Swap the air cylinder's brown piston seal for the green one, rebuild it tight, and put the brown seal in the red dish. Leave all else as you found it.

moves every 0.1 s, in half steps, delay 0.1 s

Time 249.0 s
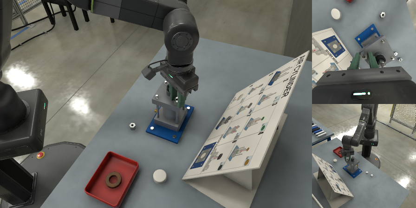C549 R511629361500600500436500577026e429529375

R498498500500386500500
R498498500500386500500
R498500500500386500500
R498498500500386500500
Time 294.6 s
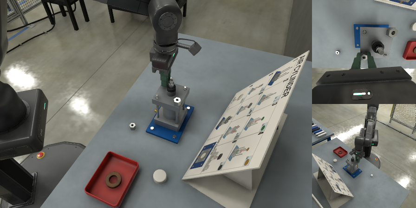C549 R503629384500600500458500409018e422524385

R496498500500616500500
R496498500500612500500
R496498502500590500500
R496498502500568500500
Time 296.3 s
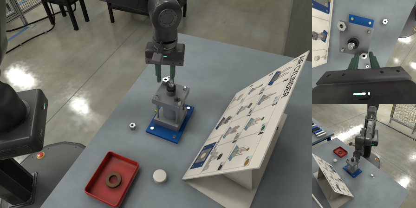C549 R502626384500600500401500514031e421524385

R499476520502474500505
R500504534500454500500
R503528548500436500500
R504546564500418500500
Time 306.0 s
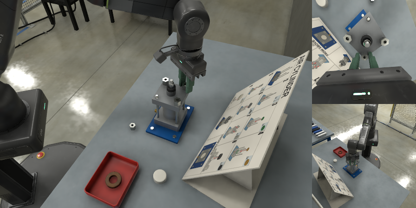C549 R518629376500600500448500586026e433533382

R498498500500410500500
R498498500500390498500
R498498500500386498500
R498498500500386500500
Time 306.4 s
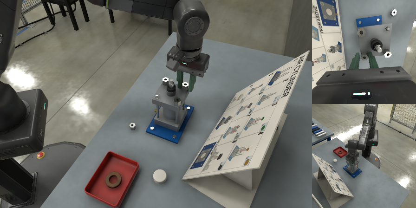C549 R518629376500600500406500534026e433533382

R498498502500386500500
R498498500500386500500
R498498500500386500500
R498500500500386500500
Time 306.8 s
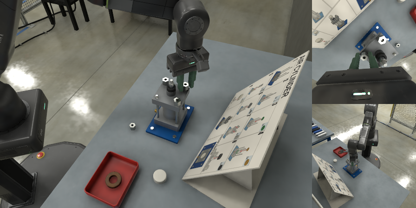C549 R518628376500600500413500450026e433533382

R498500500500386500500
R498498500500386500500
R498498500500386500500
R498498500500386498500
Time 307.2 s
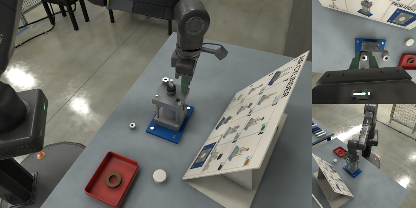C549 R518629376500600500483500402026e433533382

R498498500500386498500
R498498500500386500500
R498498500500386500500
R498498500500386500500
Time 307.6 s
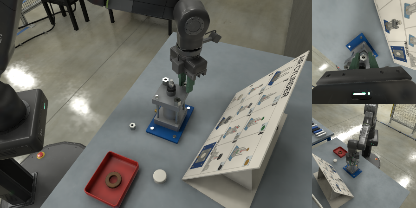C549 R518629376500600500564500423026e433533382

R496498500500388500500
R498500500500388498500
R498498500500386498500
R498498500500386500500
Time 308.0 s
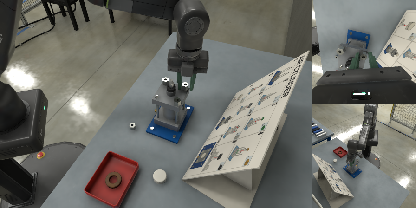C549 R518629376500600501600500499026e433533382

R498498500500386500500
R498500500500386498500
R498498500500394498474
R498498500500434500500
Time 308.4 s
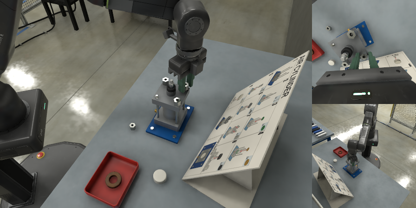C549 R518629376500600500565500576026e433533382

R498498500500478500500
hold
hold
R498498500500500500500
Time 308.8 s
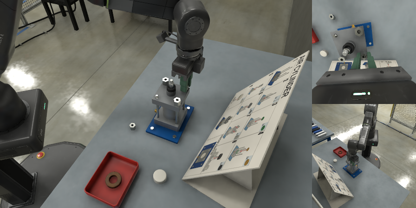C549 R518629377500600500550500587018e433533382

R498498500500508500500
R498498500500548500500
R498498500500592500500
R498498500500610500500
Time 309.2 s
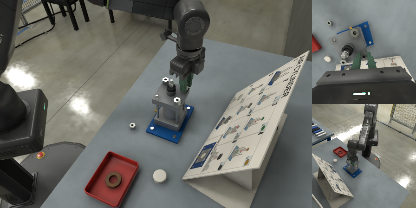C549 R518629376500600500570500571018e433533382

R498498500500612500500
R498498500500614500500
R498498500500614500500
R500498500500614500500
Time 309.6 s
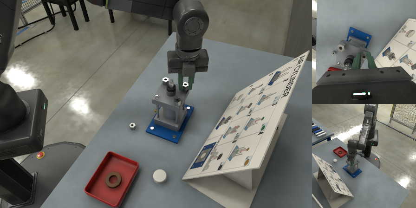C549 R518629376500600500600500493018e433533382

R500498500500614500500
R500498500500614500500
R502498500500614500500
R502498500500614500500
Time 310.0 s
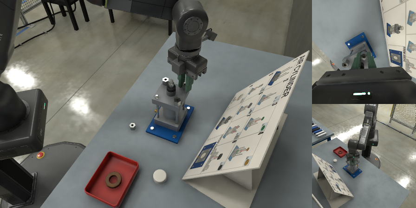C549 R518629376500600500559500419018e433533382

R502498500500614500500
R502498500500614500500
R502498498500614500500
R504498498500614500500
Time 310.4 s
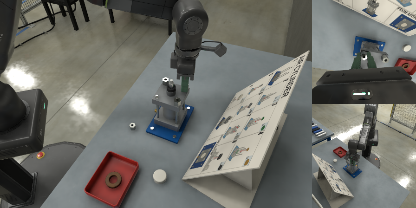C549 R518629377500600500476500403018e433533382

R502498498500614500500
R502498496500614500500
R502498496500614500500
R502498496500614500500
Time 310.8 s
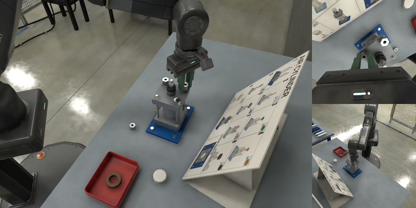C549 R518629377500600500410500456018e433533382

R502498496500614500500
R500498496500614500500
R500498496500614500500
R500498496500614500500
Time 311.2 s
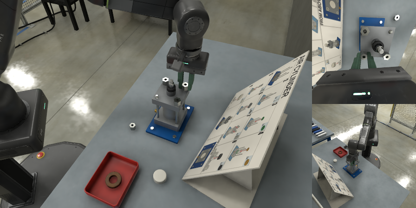C549 R518629377500600501409500540018e433533382

R498498496500606500515
R498498496500566500508
R498498496500524500500
hold
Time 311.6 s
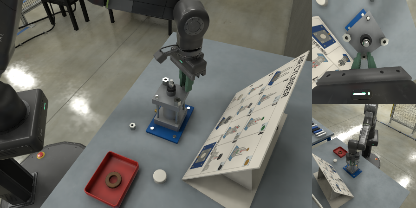C549 R518629377500600500449500586028e433533382

hold
hold
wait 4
R498498502
hold
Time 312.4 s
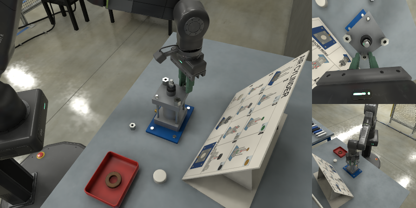C549 R518629376500600500450500586026e433533382

hold
hold
R496498500500452500500
R496498500500402500500
R498498500500386500500
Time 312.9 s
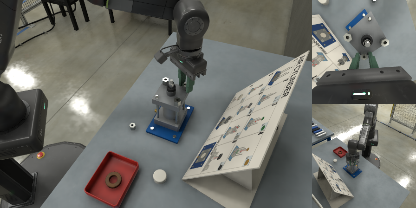C549 R518629377500600500437500578026e433533382

R498500500500386500500
R498500500500386498500
R498498500500386498500
R498496500500386500500
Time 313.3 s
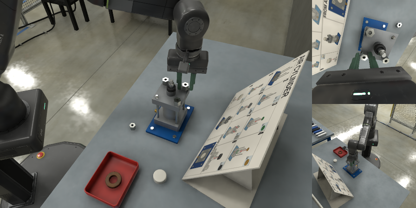C549 R518629377500600500400500502026e433533382

R498498500500386500500
R498500500500386500500
R498498500500388500500
R498498500500388500500
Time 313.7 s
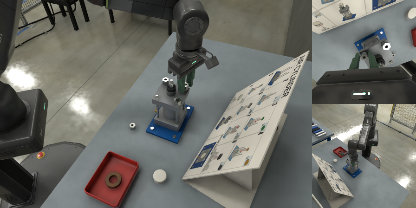C549 R518629377500600500434500425026e433533382

R498498500500386500500
R498498500500386500500
R498498500500386498500
R498500500500386498500
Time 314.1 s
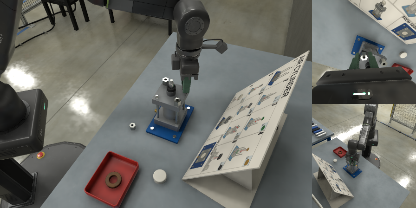C549 R518629377500600500515501401026e433533382

R498498500500386500500
R498498500500386500500
R498498500500386498500
R498498500500386498500
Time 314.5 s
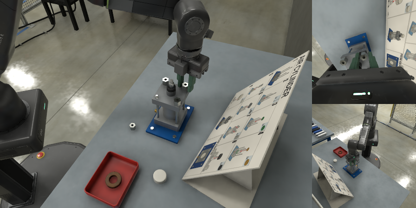C549 R518629377500600501585501448026e433533382

R498498500498386500500
R498500500498386500500
R498500500500386500500
R498498500502386500500
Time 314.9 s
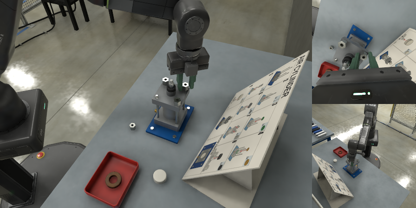C549 R518629377500600500595500532026e433533382

R498498500500394500474
R498498500500434498500
hold
hold
